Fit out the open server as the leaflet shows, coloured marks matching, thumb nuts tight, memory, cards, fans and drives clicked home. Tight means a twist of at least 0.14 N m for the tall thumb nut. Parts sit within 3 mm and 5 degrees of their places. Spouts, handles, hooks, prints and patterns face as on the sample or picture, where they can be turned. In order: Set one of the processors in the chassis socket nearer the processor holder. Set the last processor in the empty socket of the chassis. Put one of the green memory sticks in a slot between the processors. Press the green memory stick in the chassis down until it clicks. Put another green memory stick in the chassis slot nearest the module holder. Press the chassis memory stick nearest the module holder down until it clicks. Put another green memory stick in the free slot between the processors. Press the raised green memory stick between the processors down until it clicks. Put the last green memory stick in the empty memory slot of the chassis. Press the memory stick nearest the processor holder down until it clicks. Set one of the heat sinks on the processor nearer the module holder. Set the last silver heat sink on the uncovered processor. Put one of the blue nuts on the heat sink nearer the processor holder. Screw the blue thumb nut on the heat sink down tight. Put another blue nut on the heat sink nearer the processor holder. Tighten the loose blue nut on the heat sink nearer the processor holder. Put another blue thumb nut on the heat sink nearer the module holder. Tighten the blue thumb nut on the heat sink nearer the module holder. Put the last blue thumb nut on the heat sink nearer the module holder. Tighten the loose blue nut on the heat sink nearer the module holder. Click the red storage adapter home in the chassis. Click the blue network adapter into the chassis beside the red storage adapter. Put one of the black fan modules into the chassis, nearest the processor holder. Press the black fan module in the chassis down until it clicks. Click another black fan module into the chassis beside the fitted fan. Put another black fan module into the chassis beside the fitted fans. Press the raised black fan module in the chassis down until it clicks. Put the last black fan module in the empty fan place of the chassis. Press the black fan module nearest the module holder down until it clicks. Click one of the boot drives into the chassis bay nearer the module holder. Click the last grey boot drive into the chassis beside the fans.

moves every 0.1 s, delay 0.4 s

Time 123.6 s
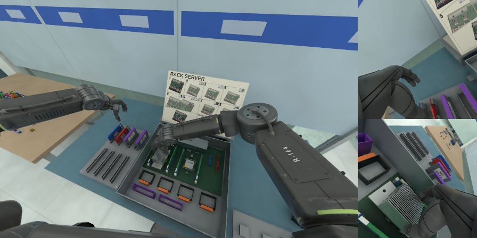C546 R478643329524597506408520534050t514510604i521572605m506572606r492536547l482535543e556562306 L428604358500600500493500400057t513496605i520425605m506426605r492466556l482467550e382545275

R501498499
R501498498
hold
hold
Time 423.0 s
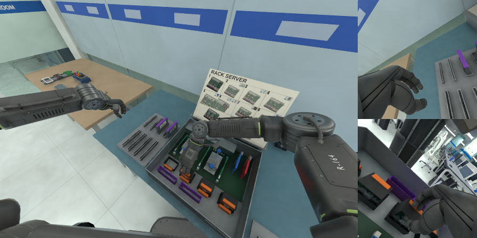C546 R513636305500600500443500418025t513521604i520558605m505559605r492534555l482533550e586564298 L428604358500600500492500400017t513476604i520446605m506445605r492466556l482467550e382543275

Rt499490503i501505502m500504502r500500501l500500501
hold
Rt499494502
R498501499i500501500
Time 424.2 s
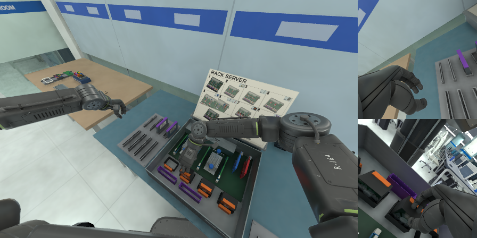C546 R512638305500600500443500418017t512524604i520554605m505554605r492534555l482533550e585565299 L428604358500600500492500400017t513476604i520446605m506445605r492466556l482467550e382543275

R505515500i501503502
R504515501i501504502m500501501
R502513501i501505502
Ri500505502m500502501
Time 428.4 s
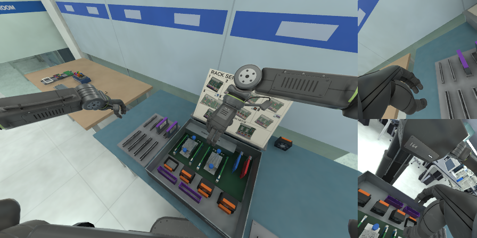C546 R537585312500600500426500433052t512507604i520572605m506571605r492534555l482533550e608534281 L428604358500600500492500400017t513476604i520446605m506445605r492466556l482467550e382543275

R572500519500540500500e519512464
R570500518500542500500e516511466
R567501518500543499500e512510472
R564501516500543499500e510509474
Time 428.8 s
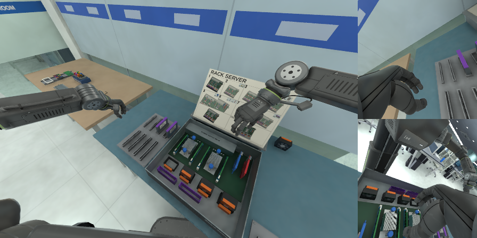C546 R562583319500600501406500465052t512507604i520572605m506571605r492534555l482533550e619536266 L428604358500600500492500400017t513476604i520446605m506445605r492466556l482467550e382543275

R560500516500542499500e508510477
R557500515500542500500e506509481
R555500515500543500500e505508484
R554500514500543499500e503504486
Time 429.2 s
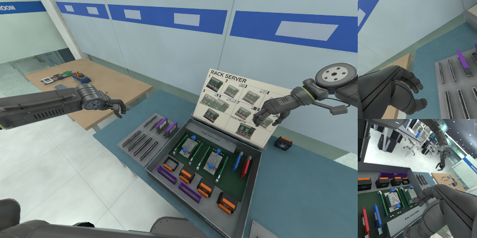C546 R585583326499600500401499513052t512507604i520572605m506571605r492534555l482533550e625540254 L428604358500600500492500400017t513476604i520446605m506445605r492466556l482467550e382543275

R552500514500543499500
R550500513501543499500
R548500513501543499500
R547502512501543499500
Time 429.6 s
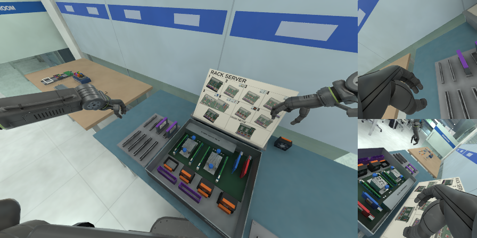C546 R605583332499600500419499558052t512507604i520572605m506571605r492534555l482533550e628544247 L428604358500600500492500400017t513476604i520446605m506445605r492466556l482467550e382543275

R546505512500542499500
R544510511500542499500
R543515511500543499500
R542524511501543499500
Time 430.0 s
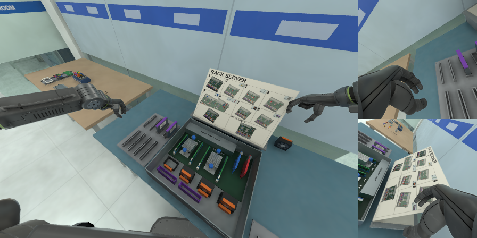C546 R622583337499600500457500590052t512507604i520572605m506571605r492534555l482533550e629544243 L428603358500600500492500400017t513476604i520446605m506445605r492466556l482467550e382543275

R541533511501542499500
R537547510501538499500
R531559508500533499500
R522569505500524498500
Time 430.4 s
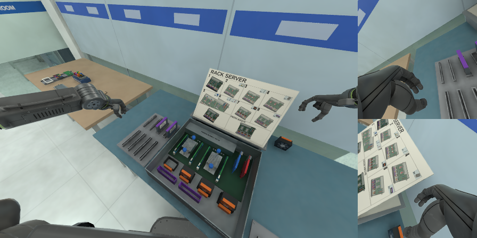C546 R637586341499600499505501600052t512507604i520572605m506571605r492534555l482533550e628544244 L428603358500600500492500400017t513476604i520446605m506445605r492466556l482467550e382543275

R514573503500515498500
R507572500501508499500
R502567499
R500556498
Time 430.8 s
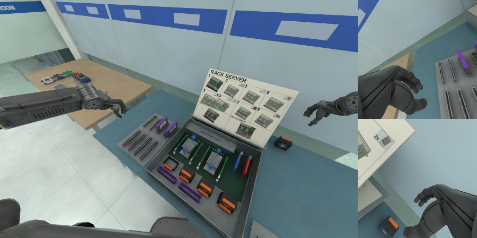C546 R650600345499600500549501587052t512507604i520572605m506571605r492534555l482533550e627545251 L428603358500600500492500400017t513476604i520446605m506445605r492466556l482467550e382543275

R499543498500500499500
R500525498
hold
R499503499
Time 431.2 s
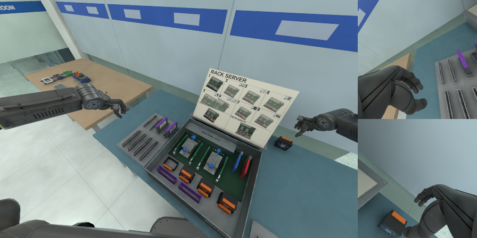C546 R654624346499600500561500579052t512507604i520572605m506571605r492534555l482533550e624552258 L428603358500600500492500400017t513476604i520446605m506445605r492466556l482467550e382543275

hold
hold
hold
hold
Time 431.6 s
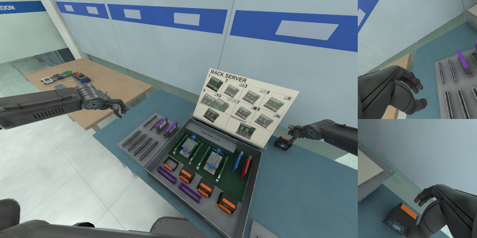C546 R654636345500600500561500579052t512507604i520572605m506571605r492534555l482533550e623556262 L428603358500600500492500400017t513476604i520446605m506445605r492466556l482467550e382543275

R499498499
hold
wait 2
R499506500500498500500
R499513500500497500500
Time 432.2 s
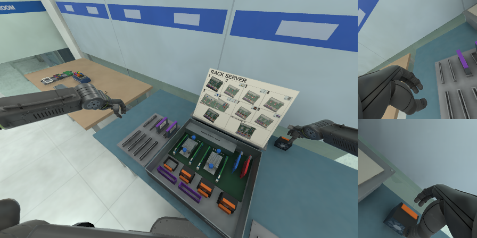C546 R654636346500600500561500579052t512507604i520572605m506571605r492534555l482533550e623557262 L428603358500600500492500400017t513476604i520446605m506445605r492466556l482467550e382543275

R500520500500497500500
R500521499
R500519499
R499515499
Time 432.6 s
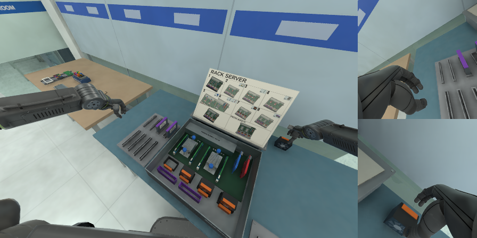C546 R654637346500600500560500580052t512507604i520572605m506571605r492534555l482533550e623557263 L428603358500600500492500400017t513476604i520446605m506445605r492466556l482467550e382543275

R499509499
hold
hold
hold
